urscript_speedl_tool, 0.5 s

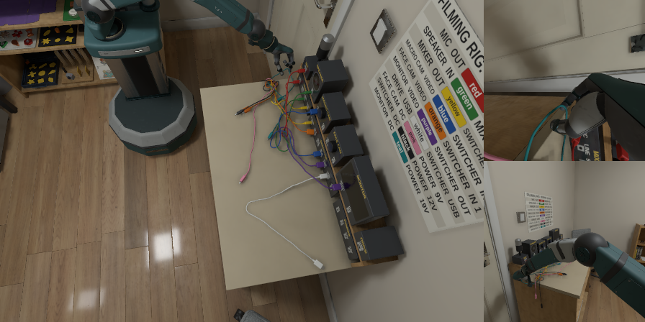R 230 979 833, 25 84 -48, 88 0 47, 12, tips 15 28 124, 15 66 125, 7 44 74. Base. Camera 996, 3 92 38, 100 -4 0

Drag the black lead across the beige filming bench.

speedl(in_tool([0.000, -0.009, -0.039, 0.03, 0.08, 0.07]), a=5)
rq_move(223)
set_thumb([0.000, 0.000, 0.000])
set_index([0.000, 0.000, 0.000])
set_middle([0.000, 0.000, 0.000])
set_base([0.000, 0.000, 0.000])
